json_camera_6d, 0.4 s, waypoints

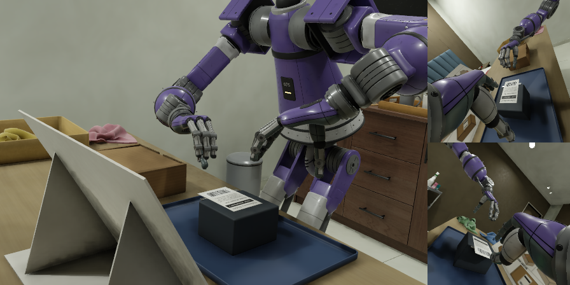R -14 34 992, 23 86 -45, 29 -50 -81, 30, tips 15 24 125, 21 69 125, 4 69 125, -12 70 121. L 140 37 840, -21 93 30, 92 29 -26, 96, tips 15 12 123, 21 -105 124, 4 -106 125, -12 -107 121. Base. Camera 417, 4 -97 -25
{"right": {"position": [-0.014, 0.034, 0.992], "rotation": [0.927, -0.057, 0.370, 0.294, -0.501, -0.814], "gripper": 0.030, "thumb": [0.015, 0.024, 0.125], "index": [0.021, 0.069, 0.125], "middle": [0.004, 0.069, 0.125], "ring": [-0.012, 0.070, 0.121]}, "left": {"position": [0.140, 0.037, 0.840], "rotation": [0.328, -0.226, 0.917, 0.922, 0.289, -0.259], "gripper": 0.096, "thumb": [0.015, 0.012, 0.123], "index": [0.021, -0.105, 0.124], "middle": [0.004, -0.106, 0.125], "ring": [-0.012, -0.107, 0.121]}, "base": [0.000, 0.000, 0.000]}

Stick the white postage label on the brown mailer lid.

{"right": {"position": [0.009, 0.097, 0.951], "rotation": [0.931, -0.055, 0.362, 0.284, -0.513, -0.810], "gripper": 0.030, "thumb": [0.015, 0.024, 0.125], "index": [0.021, 0.069, 0.125], "middle": [0.004, 0.069, 0.125], "ring": [-0.012, 0.070, 0.121]}, "left": {"position": [0.144, 0.038, 0.835], "rotation": [0.337, -0.227, 0.914, 0.919, 0.290, -0.268], "gripper": 0.096, "thumb": [0.015, 0.012, 0.123], "index": [0.021, -0.105, 0.125], "middle": [0.004, -0.106, 0.125], "ring": [-0.012, -0.107, 0.121]}, "base": [0.000, 0.000, 0.000]}
